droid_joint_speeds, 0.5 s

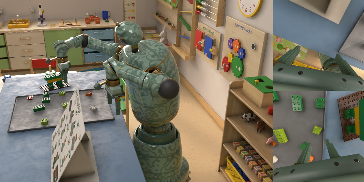R joints 123 54 -93 107 -120 119 9, 526 -264 109, 0 -1 -100, 7 -100 1, 45. L joints 163 70 -118 131 158 -119 98, 393 299 163, 0 0 -100, 0 -100 0, 110. Torso joints 153. Base. Camera 819 1597 893, -35 -83 -43, -92 39 0

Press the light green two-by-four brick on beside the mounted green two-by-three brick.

[-0.25, -0.59, 0.09, -0.16, -0.07, -0.13, 0.61, 0.59, 0.00, 0.00, 0.00, 0.00, 0.00, 0.00, 0.00, 0.00, 0.000, 0.000, 0.000, 0.000]
